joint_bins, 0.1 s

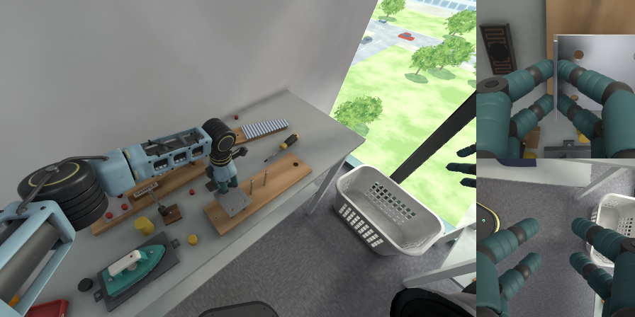R joints -47 53 85 127 -87 104 -122, 300 -480 1152, 42 12 -90, 53 -84 14, 27, tips 19 -22 131, 19 21 131, -19 21 131, -19 -22 131. L joints 71 6 -91 66 75 -80 91, 488 -19 891, -3 -1 -100, -88 -48 3, 0, tips 19 6 130, 19 -7 131, -19 -7 131, -19 6 130. Torso joints 775. Base. Head -8 51. Camera 129 -14 1470, 62 -9 -78, -15 -99 0

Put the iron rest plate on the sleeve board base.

128 128 128 128 128 128 128 62 128 128 128 128 128 128 128 128 128 128 128 128 127 127 128 126 127 130 127 0 128 128 128 128 128 128 128 128 128 128 128 128 128 128 128 128 128 128
